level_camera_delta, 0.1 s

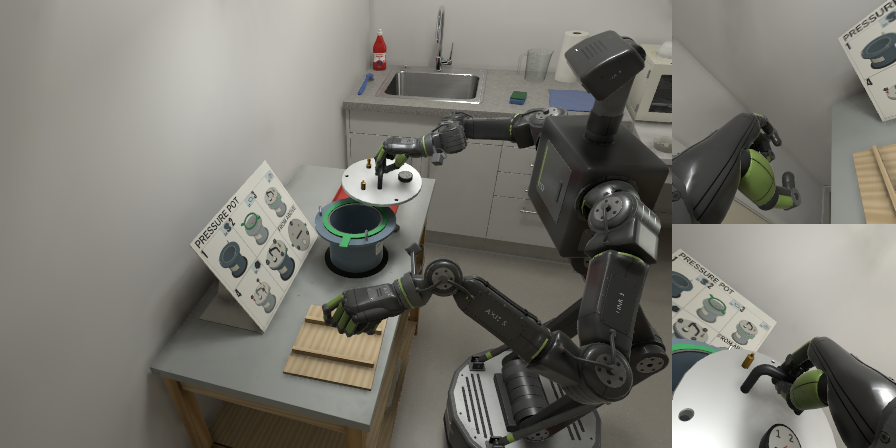R 95 660 1161, -53 84 13, -81 -54 23, 0, tips 16 46 122, 24 50 124, 5 43 120, -10 43 56, -22 42 51. L -19 689 599, -45 89 -5, 89 45 10, 24, tips 17 -20 106, 17 -74 108, 6 -44 74, -10 -40 66, -22 -39 59. Base. Camera 910, -3 59 81, 100 5 0

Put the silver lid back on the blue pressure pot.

R464502462499503500500t505538474i492474484m499488492r500500500l501499500 L499501499500500500501t499501500i500500500m500500500r500500500l500500500 B500500500
